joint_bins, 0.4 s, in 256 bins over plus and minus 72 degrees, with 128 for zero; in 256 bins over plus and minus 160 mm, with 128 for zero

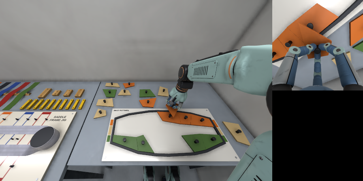R joints 4 5 111 1 52 -22, 407 -28 74, 1 0 -100, 95 30 1, 9, tips 0 -12 146, 10 6 146, -12 7 146. Torso joints 131. Base. Head 0 46. Camera 67 210 562, 70 0 -72, 0 -100 0

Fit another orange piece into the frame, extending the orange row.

104 121 140 122 123 210 0 128 128 128 128 128 128 128 128 128 128 128 128 128 128 128
